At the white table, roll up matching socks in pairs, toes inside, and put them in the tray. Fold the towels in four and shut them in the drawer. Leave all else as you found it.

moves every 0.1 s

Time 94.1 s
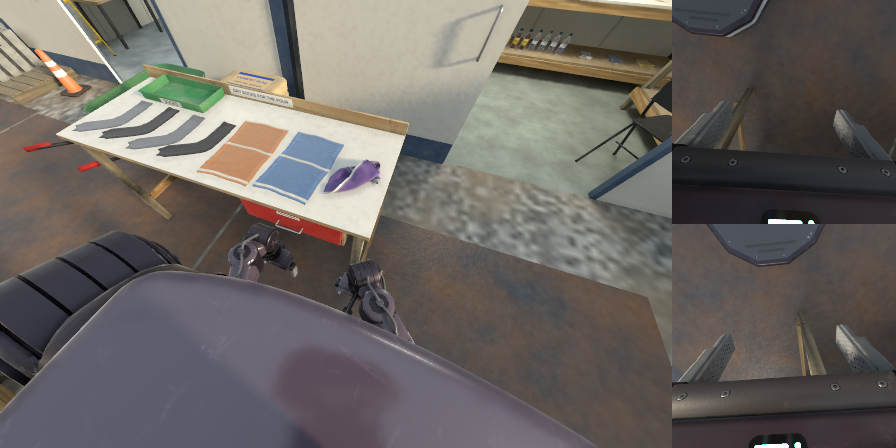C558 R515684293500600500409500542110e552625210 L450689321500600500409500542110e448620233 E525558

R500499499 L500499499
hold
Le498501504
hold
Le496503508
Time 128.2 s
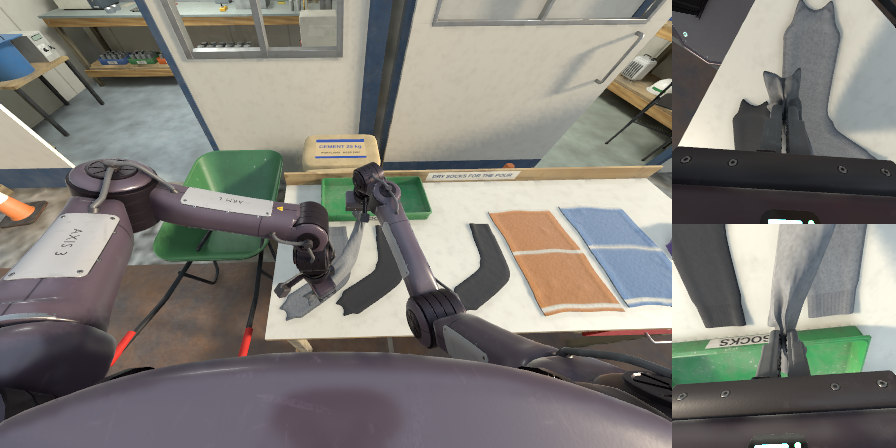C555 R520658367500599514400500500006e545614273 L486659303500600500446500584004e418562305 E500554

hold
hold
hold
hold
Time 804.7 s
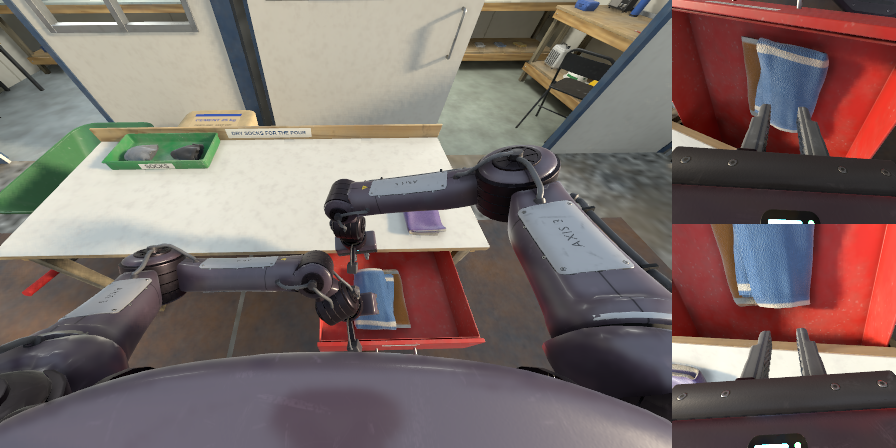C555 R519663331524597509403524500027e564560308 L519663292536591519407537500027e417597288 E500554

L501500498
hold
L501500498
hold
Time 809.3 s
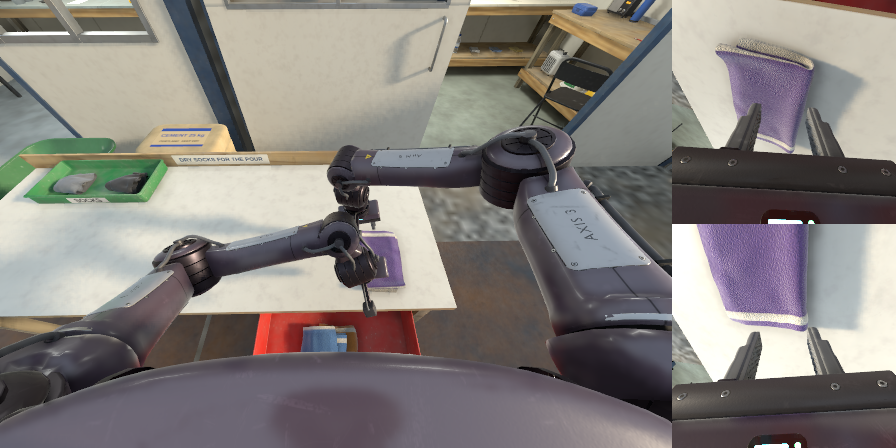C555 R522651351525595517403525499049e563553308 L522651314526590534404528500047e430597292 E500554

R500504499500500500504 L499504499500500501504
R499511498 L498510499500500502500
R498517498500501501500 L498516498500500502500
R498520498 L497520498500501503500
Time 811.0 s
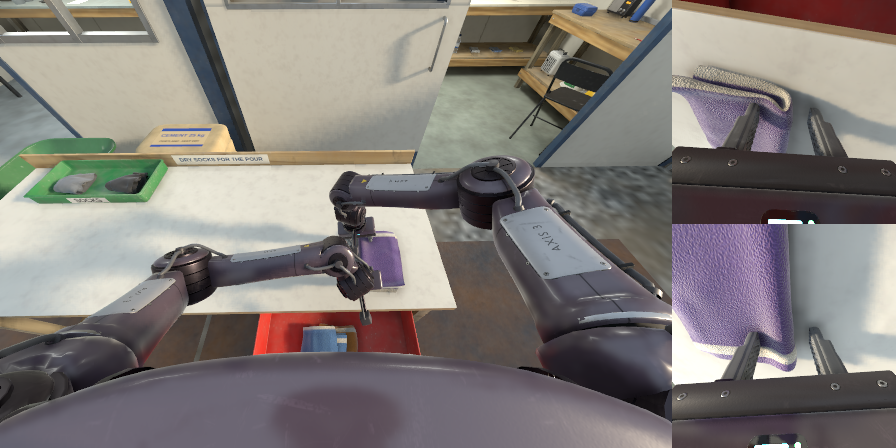C555 R521669351523596517403524500053e559564307 L521669313521591534403523500051e428600289 E500554

R502499498500500497500 L503500499500500497500
R503499498501500496500 L503500499500501496500
R503500499501500496500 L503499499500501497500e496495503
L501499499
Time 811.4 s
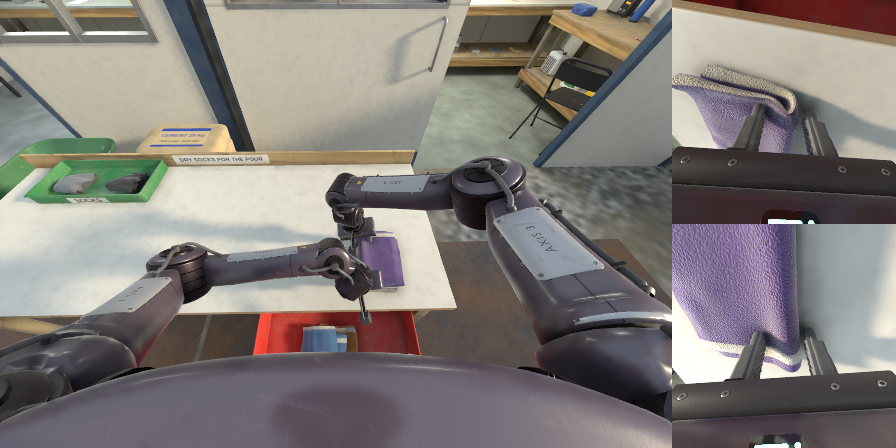C555 R522670350529594518404529501041e557565308 L522669313526590534404527501039e426599289 E500554

R500499499
hold
hold
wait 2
R501500499500500498489 L501500499500500497489
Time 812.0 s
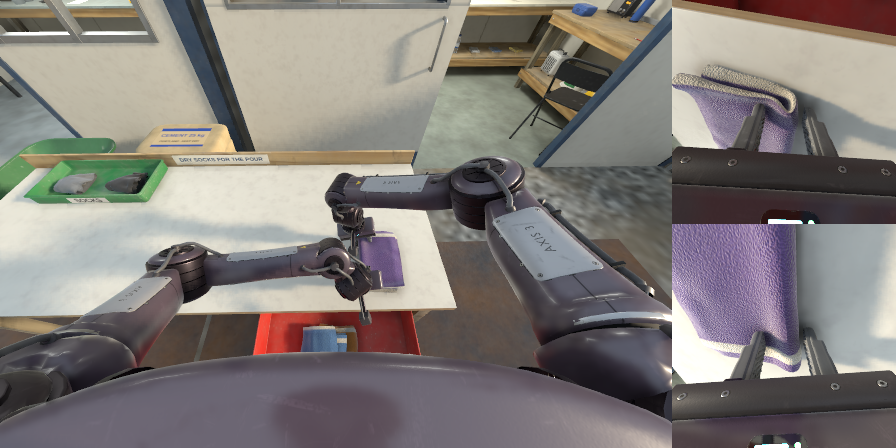C555 R522669351529594518404529501041e557565308 L522669313526590534404528501039e426599290 E500554

R503500499499500495500 L502500499500499495500
R503500498499500494500 L502500499500499494500
R502499498500500495500 L502500499500500494500
R502499499500500497500
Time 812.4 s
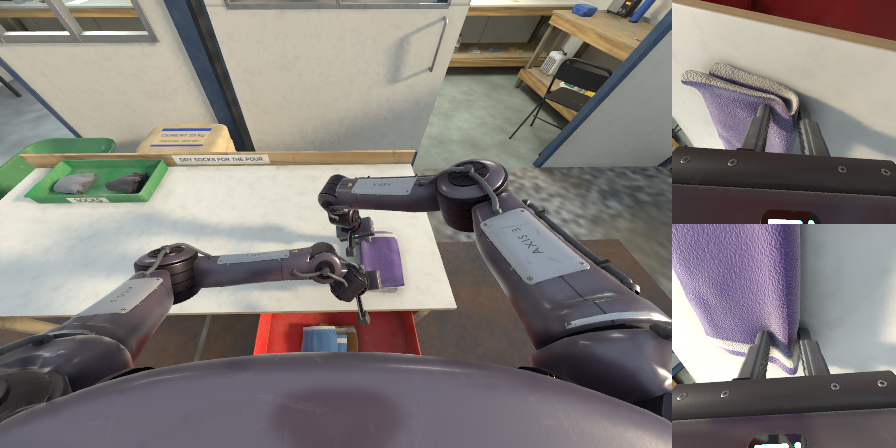C555 R523670350536592517407537500030e552566307 L523669313534588534407536500029e422598289 E500554

R501499500500500499497
hold
hold
hold
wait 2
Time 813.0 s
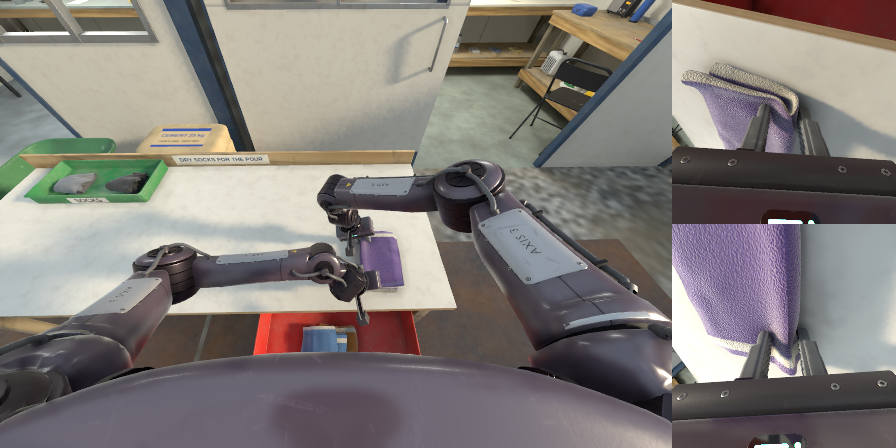C555 R523669350536592517407537500028e551566307 L523669313534588534407536500028e422598289 E500554

R502500499500500497490 L502499499500500497490
R502500499501500494490 L502499499500500495490
R502499499501500493490 L501499500501500494490
R502499499501500493500 L501499500501500494500
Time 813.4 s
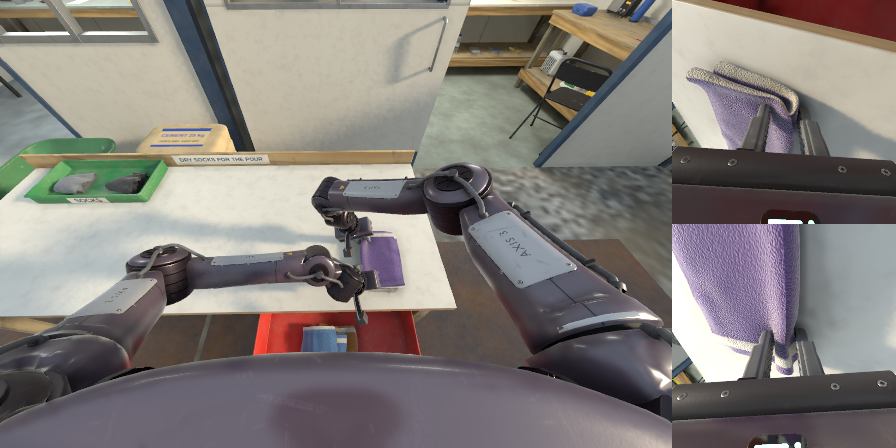C555 R524669351543589517410543501019e546567307 L524669313539586534409541500028e419598288 E500554

R502499498500500496503 L502499499500500496500
hold
hold
hold
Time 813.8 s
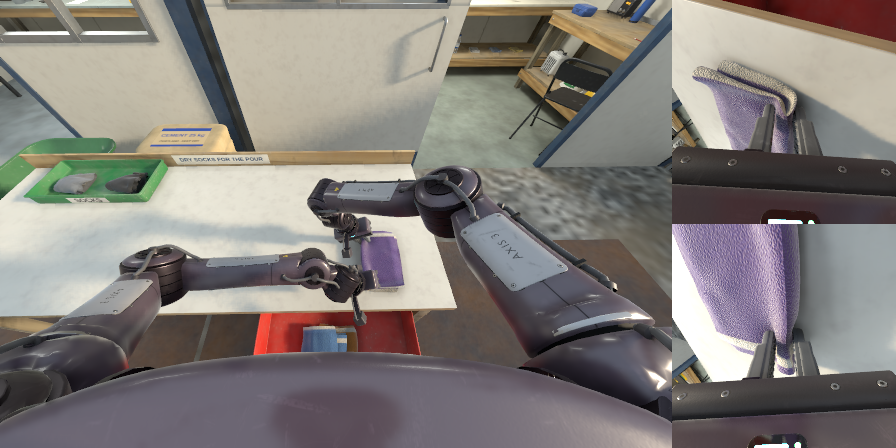C555 R524669350546587517411547500018e544568306 L524669313542584534410545500019e417598288 E500554

hold
hold
L500500499500500500503
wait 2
R500499499500500500490 L500500499500500500491
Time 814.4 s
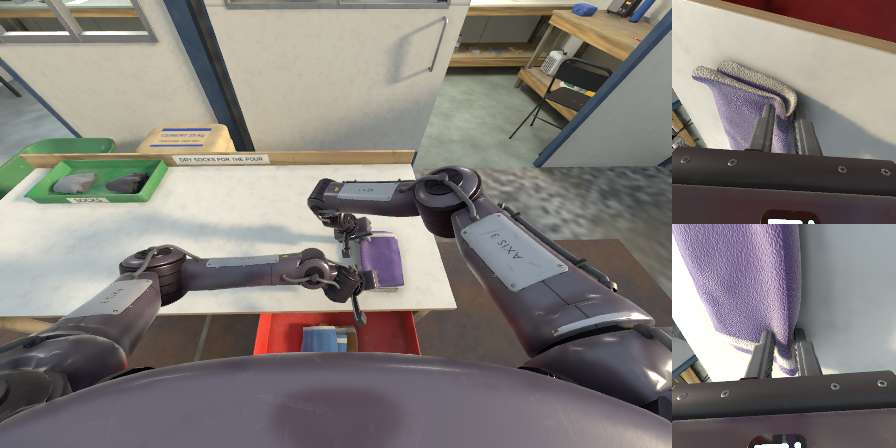C555 R524669350546587517411547500022e544568306 L524669313542584534411545500019e417598287 E500554

R500499499500500500490 L500500499500500500491
R501500499500500500490 L501499499500500500490
L501499499500500500490
L501500499501500500490
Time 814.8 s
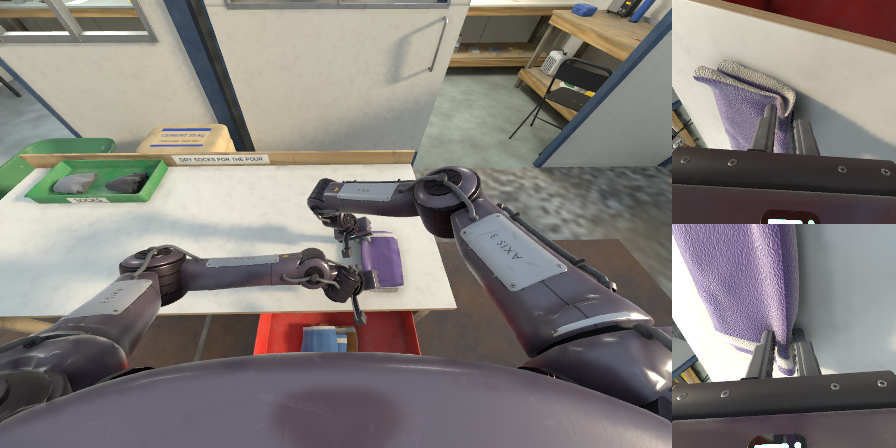C555 R524669351546587517412547500014e543568306 L524669313542584534411545500012e417598287 E500554

R500499498501500500493 L500500499501500500494
R500499498501500500494 L500500499500500500494
R501500499500500500494 L500500499500501501493
L500501499500501501495
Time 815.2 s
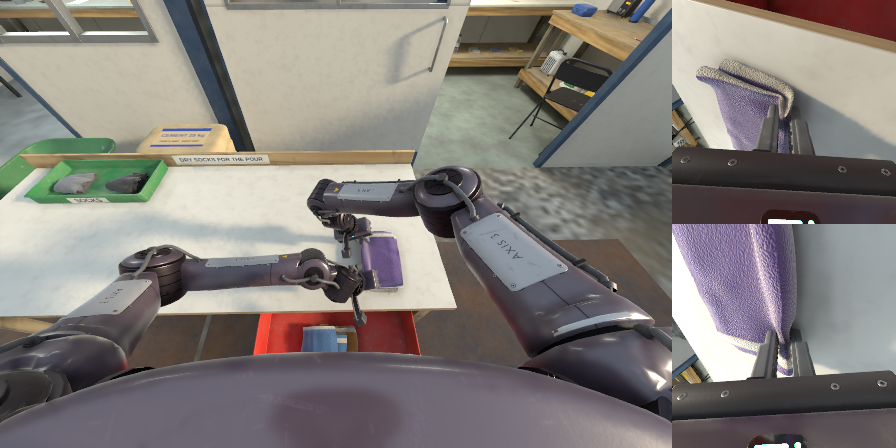C555 R524669351546587518412547501010e543568306 L524668313542584534411545501009e417597288 E500554

R500500499500500500495 L500502499500500500495
R500500499500500500495 L500502499499500500495
R500500498500500500495
L499502499500500501500
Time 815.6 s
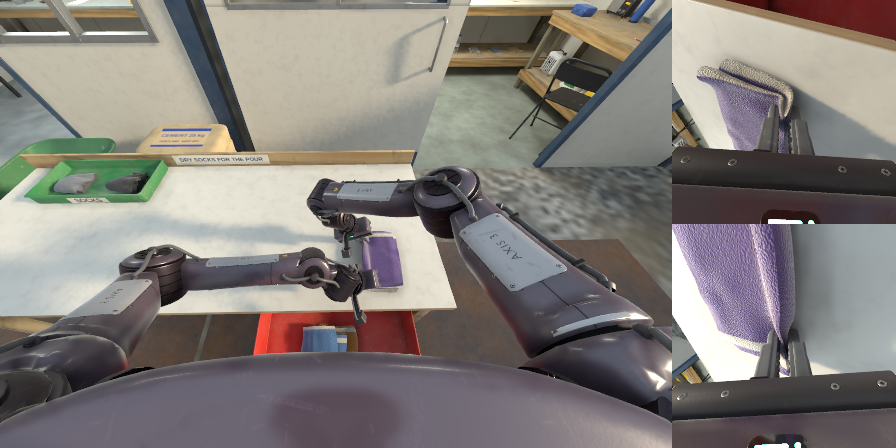C555 R524669351547587518412547501009e543568306 L524668314543584534411545501008e417598288 E500554

hold
hold
R500500499
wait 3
L500502499e499509492
